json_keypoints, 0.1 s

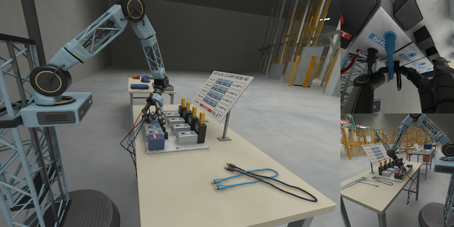R 520 89 945, -39 -50 -77, 71 -70 10, 6, tips 0 -16 174, 30 101 174, 0 13 178, -30 102 173. Base. Camera 377 -852 1309, 27 91 -32, 96 -27 5
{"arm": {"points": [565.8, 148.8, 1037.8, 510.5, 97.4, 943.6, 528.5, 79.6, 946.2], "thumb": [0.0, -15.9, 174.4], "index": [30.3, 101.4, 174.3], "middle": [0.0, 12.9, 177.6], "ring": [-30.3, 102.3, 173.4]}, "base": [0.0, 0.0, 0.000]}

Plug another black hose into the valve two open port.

{"arm": {"points": [565.8, 149.5, 1036.9, 512.3, 95.0, 943.9, 526.4, 81.0, 946.1], "thumb": [0.0, 14.0, 158.2], "index": [30.3, 108.0, 169.9], "middle": [0.0, -32.7, 146.8], "ring": [-30.3, 102.0, 173.5]}, "base": [0.1, 0.0, 0.000]}
